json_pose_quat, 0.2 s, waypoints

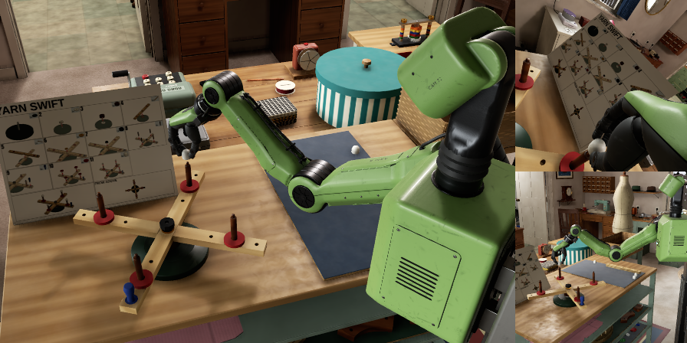R 706 -118 186, 0 0 -100, 100 9 0, 15, tips 15 32 124, 23 63 126, 6 63 125, -10 43 56. Base. Camera -97 629 947, 49 -63 -60, -78 -62 1
{"arm": {"position": [0.706, -0.118, 0.186], "rotation": [0.000, 0.673, 0.740, 0.000], "gripper": 0.015, "thumb": [0.015, 0.032, 0.124], "index": [0.023, 0.063, 0.126], "middle": [0.006, 0.063, 0.125], "ring": [-0.010, 0.043, 0.056]}, "base": [0.000, 0.000, 0.000]}

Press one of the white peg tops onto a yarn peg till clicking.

{"arm": {"position": [0.707, -0.120, 0.173], "rotation": [0.001, 0.676, 0.737, 0.001], "gripper": 0.001, "thumb": [0.016, 0.044, 0.120], "index": [0.022, 0.055, 0.123], "middle": [0.006, 0.057, 0.123], "ring": [-0.011, 0.042, 0.056]}}
